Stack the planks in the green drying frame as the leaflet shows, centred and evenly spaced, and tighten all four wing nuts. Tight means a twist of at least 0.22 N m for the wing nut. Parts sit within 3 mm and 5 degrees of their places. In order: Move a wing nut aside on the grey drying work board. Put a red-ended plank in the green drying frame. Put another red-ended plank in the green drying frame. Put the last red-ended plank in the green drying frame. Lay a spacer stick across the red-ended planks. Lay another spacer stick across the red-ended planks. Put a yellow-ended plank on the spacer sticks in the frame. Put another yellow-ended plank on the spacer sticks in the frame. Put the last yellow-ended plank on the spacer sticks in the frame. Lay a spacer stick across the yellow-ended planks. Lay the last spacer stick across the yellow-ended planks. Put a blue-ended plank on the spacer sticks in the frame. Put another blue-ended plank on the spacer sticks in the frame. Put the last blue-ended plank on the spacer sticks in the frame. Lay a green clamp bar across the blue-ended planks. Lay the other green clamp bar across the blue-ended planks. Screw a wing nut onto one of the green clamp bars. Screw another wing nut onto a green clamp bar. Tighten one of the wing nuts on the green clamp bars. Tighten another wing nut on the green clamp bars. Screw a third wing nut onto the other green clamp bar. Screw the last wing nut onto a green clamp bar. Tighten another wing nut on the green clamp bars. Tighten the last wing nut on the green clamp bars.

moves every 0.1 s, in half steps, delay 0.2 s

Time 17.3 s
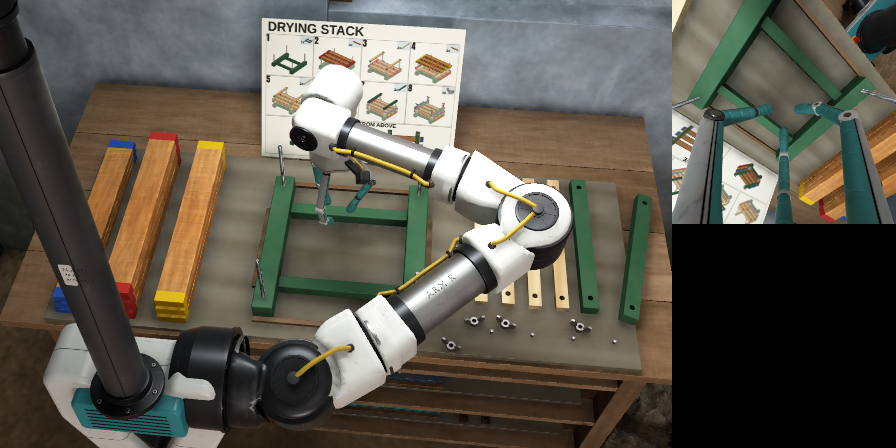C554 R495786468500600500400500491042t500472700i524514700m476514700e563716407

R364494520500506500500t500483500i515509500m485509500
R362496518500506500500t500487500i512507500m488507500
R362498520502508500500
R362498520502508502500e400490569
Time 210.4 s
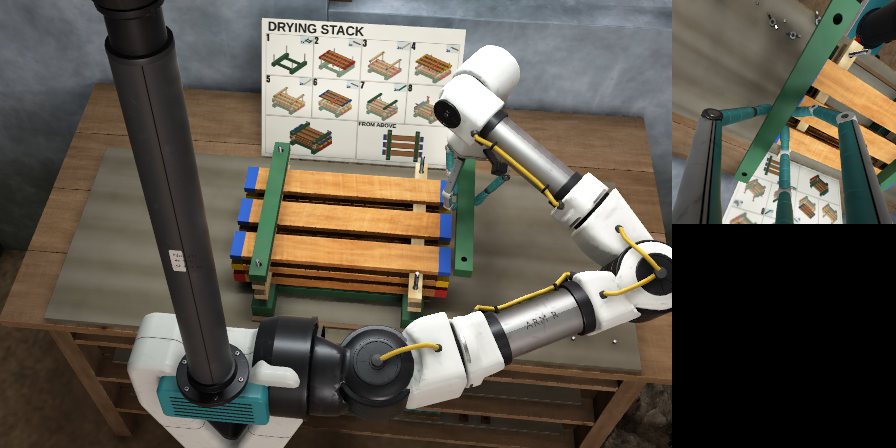C554 R551774463499600500401499513030t500473699i515510698m485511698e601725388

R415502499
R438504498500498500500
R458506498
hold
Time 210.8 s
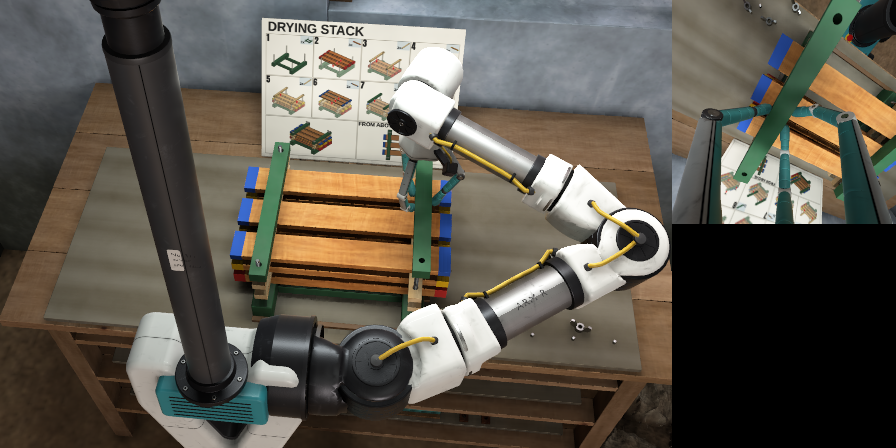C554 R533775464501600500401501510030t500473699i515510698m485511698e596722399

hold
R496498497
hold
hold
hold
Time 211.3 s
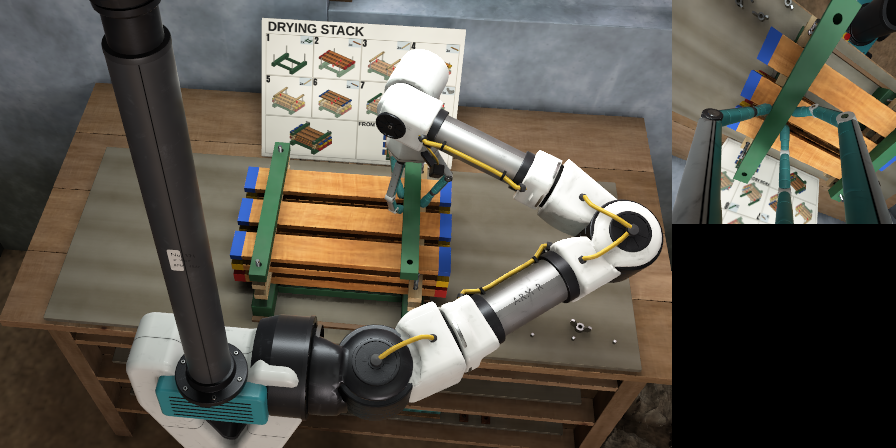C554 R530776464501600500401501510030t500473699i515510698m485511698e594722402

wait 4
R498496500
hold
hold
R498498498
hold
hold
R503498496
R506498497
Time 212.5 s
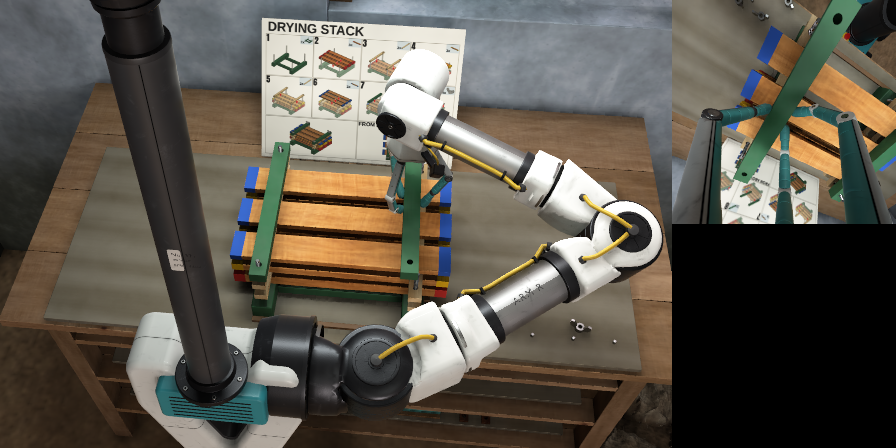C554 R530776464501600500401501510030t500473699i515510698m485511698e594722402

R509500495500502500500
R511500495
R511500495502502500500
R511500495502502500500
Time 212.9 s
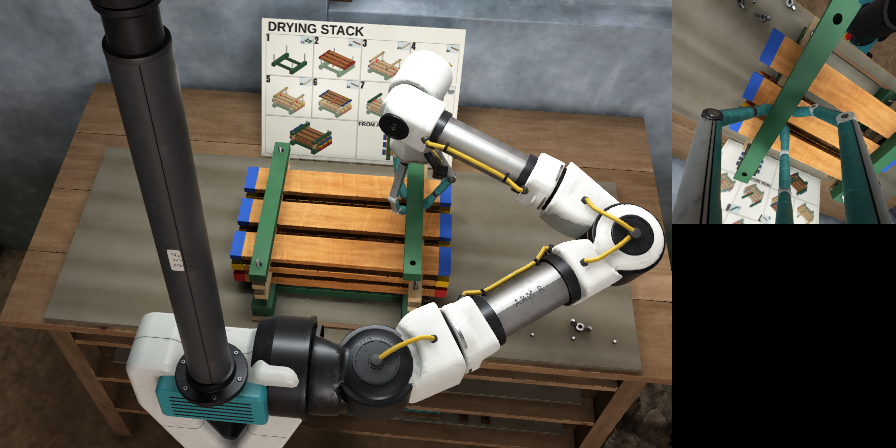C554 R531777463500600500401500511030t500473699i515510698m485511698e595722401

R508500497
R506504497
R504506499
R503508496
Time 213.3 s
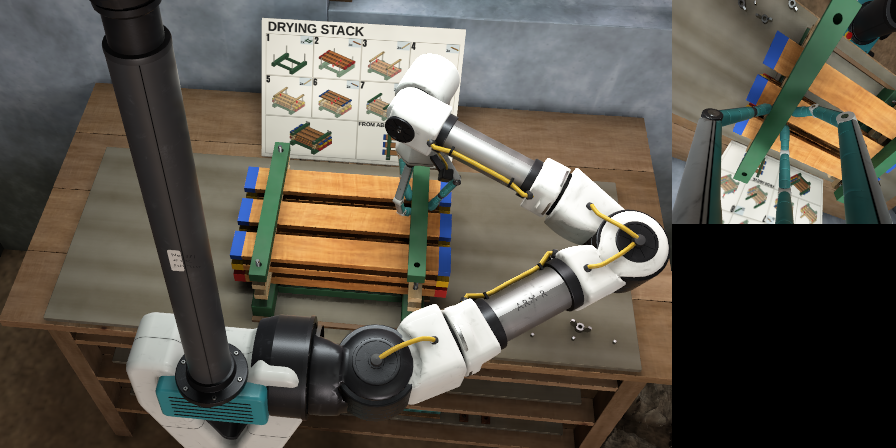C554 R533777463500600501401500512030t500473699i515510698m485511698e596723399

R498510498
R498510498
R498510498
R498508498
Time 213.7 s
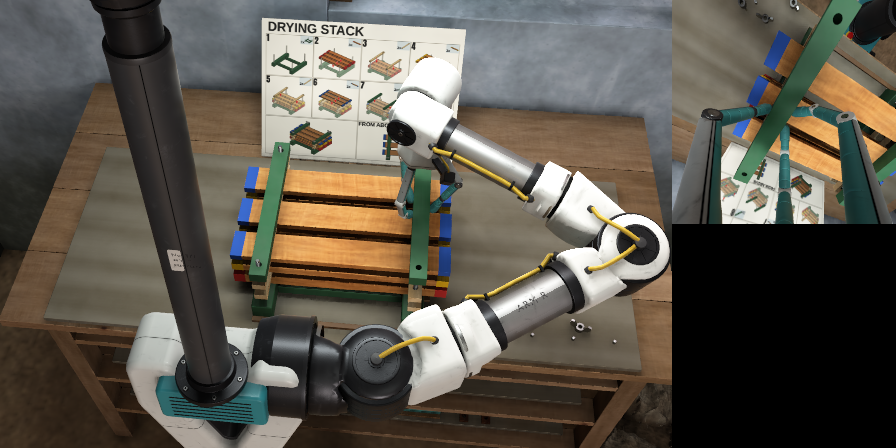C554 R534780463500600500401500512030t500473699i515510698m485511698e596724398

hold
hold
hold
hold
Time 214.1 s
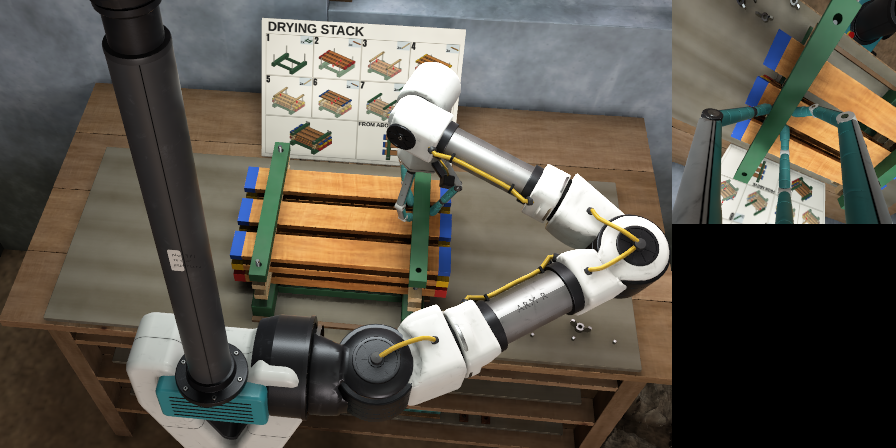C554 R534781463500600500401500512030t500473699i515510698m485511698e597725398

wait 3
R496508497
R496518497
R498526498
R498524500
R498520498
R496512497
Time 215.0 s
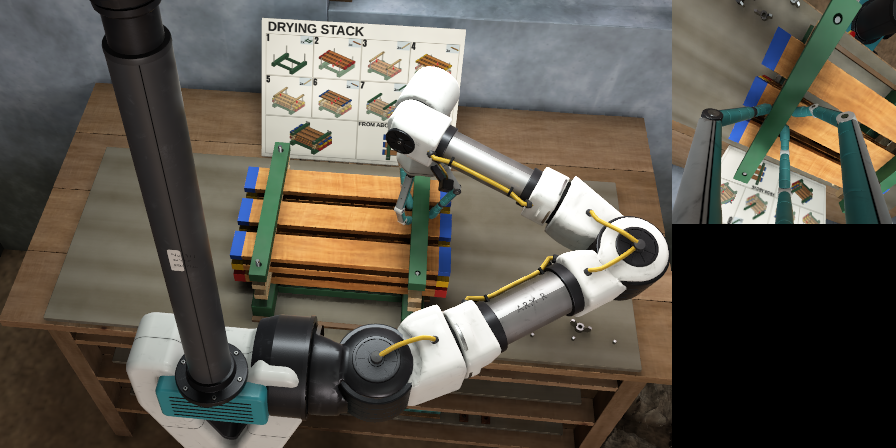C554 R534784463500600500401500512030t500473699i515510698m485511698e597726398

R496506497
hold
hold
Rt500508498i501495499m500495499
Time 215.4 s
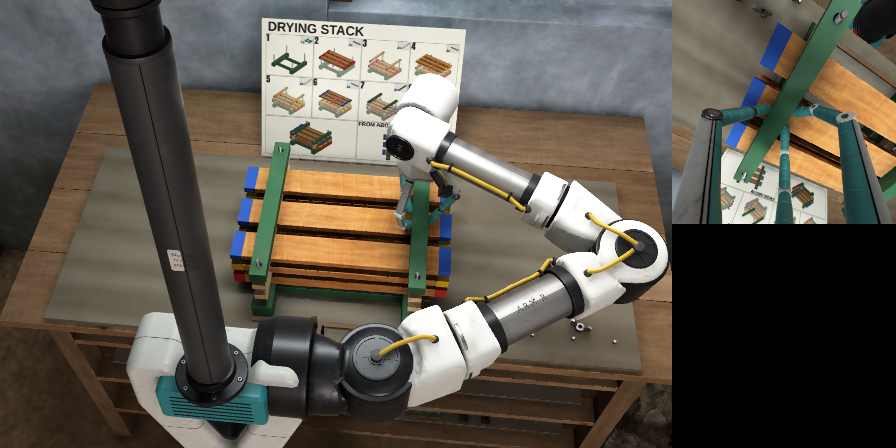C554 R534787463500600501401500512030t500473699i515510698m485510698e597727398

R498498498t500501500i500501500m500501500
Rt500499500i501501500m499501500
R498496498t500499500i502501500m498501500
R498490498t500498500i503500500m497500500
R498482500t500498500i503501500m497501500
R498466500t500494500i510504501m490504501
R496456497t500496500i510504501e498480500
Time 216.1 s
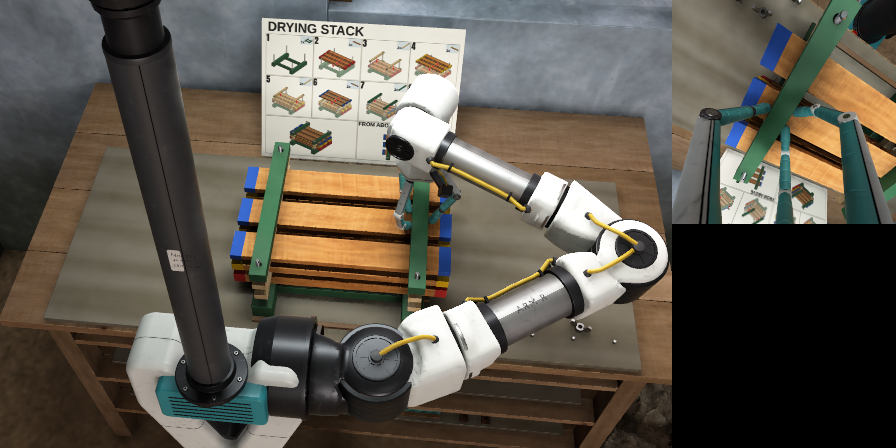C554 R534787463500600500401500512035t500470699i517512698m483512698e597727398

R496452497t500499500i508503501m492503501
R496458497
R498472498
hold
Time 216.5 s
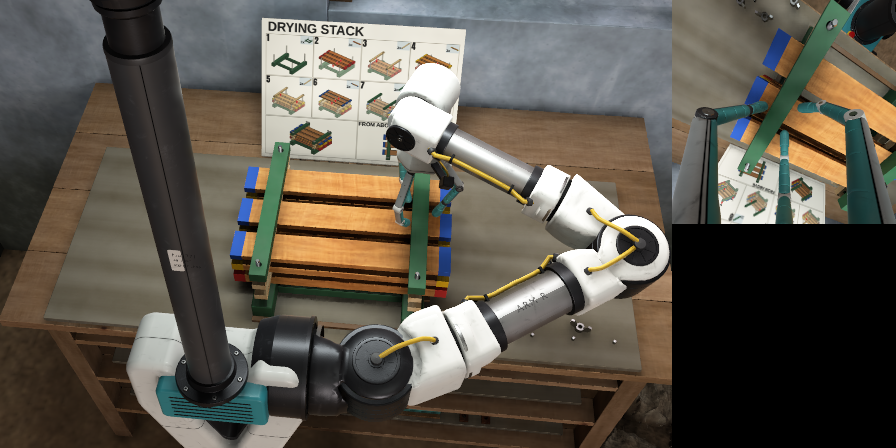C554 R534781463500600501401500512051t500466699i527516699m474516699e597724398

hold
Ri501500500
hold
B499500500
B491503500
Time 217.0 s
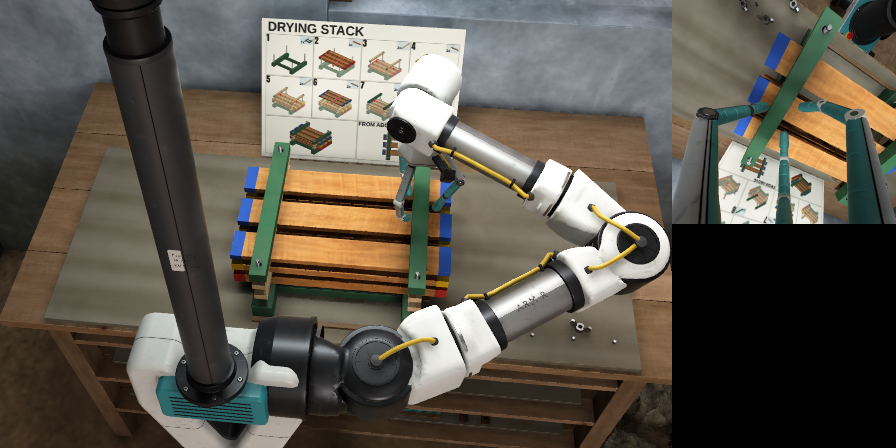C554 R534778463500600501401500512052t500467699i528516699m472516699e596723398

B478509500
B464515499
B457519499
B457519500
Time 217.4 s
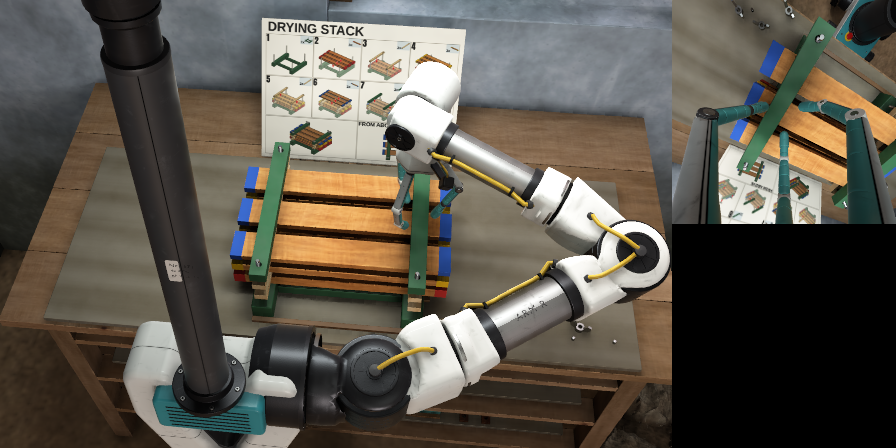C554 R532778457500600500401500512052t500467699i528516699m472516699e594723394

B464516500
B476510499
hold
hold
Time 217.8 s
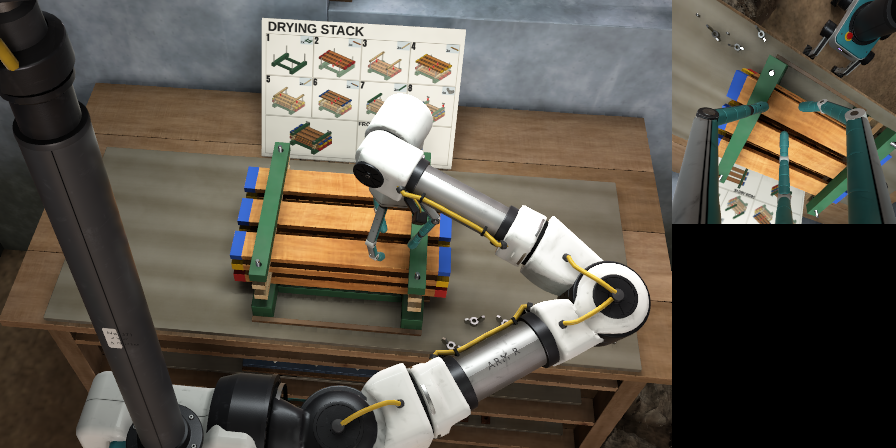C554 R521777441501600501401501512052t500467699i528516699m472516699e585723378

hold
hold
hold
hold
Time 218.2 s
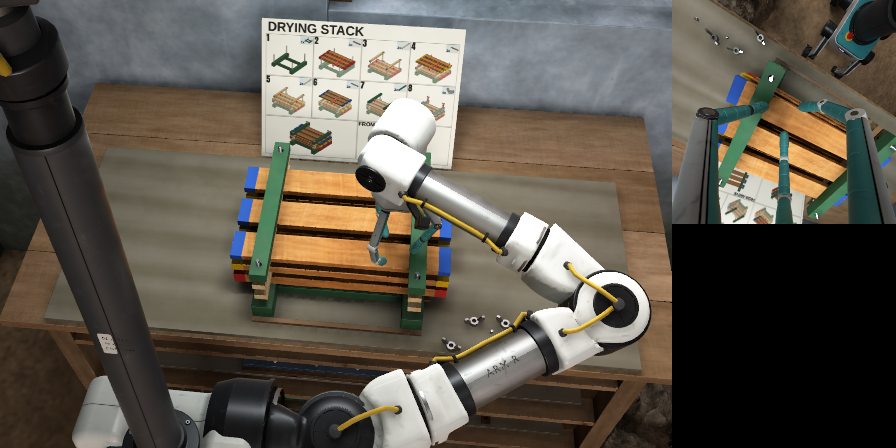C554 R523778440500600500401500512052t500467699i528516699m472516699e584723374

hold
hold
hold
hold
